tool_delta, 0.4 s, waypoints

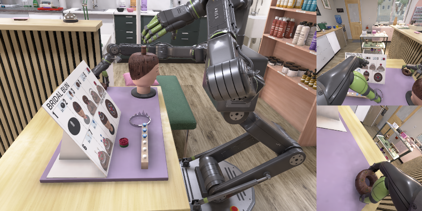R -318 508 1158, 0 100 0, -81 0 -58, 78, tips 15 2 124, 24 95 126, 6 96 125, -10 41 58, -21 40 53. L 9 146 782, -33 80 51, 90 10 43, 96, tips 15 12 123, 21 -106 124, 4 -106 125, -13 -107 122, -28 -104 102. Base. Camera 1285, 2 47 88, 100 -3 0

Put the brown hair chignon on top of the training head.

R501499480500500500486t501519500i499489501m500491500r500501499l500501499 L500500500 B500500500
